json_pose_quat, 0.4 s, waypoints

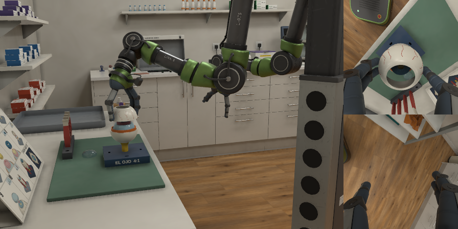R 538 -221 59, 42 0 -91, 91 0 42, 126, tips 0 -75 146, 12 74 147, -12 74 147. L 394 472 175, 0 0 -100, -14 99 0, 87, tips 0 53 145, 12 -51 147, -12 -51 147. Base. Camera -560 1181 448, 69 -68 -23, -71 -71 -2
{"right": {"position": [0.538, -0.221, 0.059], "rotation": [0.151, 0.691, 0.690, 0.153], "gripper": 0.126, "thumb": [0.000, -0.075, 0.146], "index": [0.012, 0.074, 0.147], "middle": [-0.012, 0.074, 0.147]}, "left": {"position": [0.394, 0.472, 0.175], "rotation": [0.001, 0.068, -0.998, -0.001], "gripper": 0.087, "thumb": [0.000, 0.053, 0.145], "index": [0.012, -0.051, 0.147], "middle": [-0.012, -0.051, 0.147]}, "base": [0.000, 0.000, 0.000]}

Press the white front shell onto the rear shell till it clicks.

{"left": {"position": [0.395, 0.472, 0.164], "gripper": 0.072, "thumb": [0.000, 0.041, 0.145], "index": [0.012, -0.041, 0.147], "middle": [-0.012, -0.041, 0.147]}}
